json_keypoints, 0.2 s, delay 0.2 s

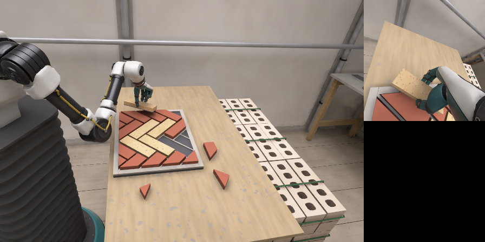R 476 -320 980, -16 0 -99, 99 -4 -16, 43, tips 15 18 125, 24 76 125, 6 76 125, -10 42 56, -22 42 51. Base. Camera -480 -819 1616, 79 22 -57, 32 -94 8
{"arm": {"points": [495.0, -319.9, 1098.4, 444.8, -318.8, 984.9, 507.3, -321.1, 974.9], "thumb": [15.0, 17.9, 124.5], "index": [23.6, 76.1, 125.5], "middle": [5.9, 76.4, 125.3], "ring": [-10.3, 42.2, 55.7], "little": [-22.0, 42.0, 50.6]}, "base": [0.0, 0.0, 0.000]}

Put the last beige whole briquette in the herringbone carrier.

{"arm": {"points": [462.1, -349.1, 1096.4, 415.2, -355.5, 983.5, 462.3, -348.7, 974.0], "thumb": [18.3, 52.1, 114.3], "index": [22.1, 58.1, 121.4], "middle": [5.4, 59.3, 120.2], "ring": [-10.6, 42.4, 55.6], "little": [-21.6, 42.0, 50.4]}, "base": [0.0, 0.0, 0.001]}
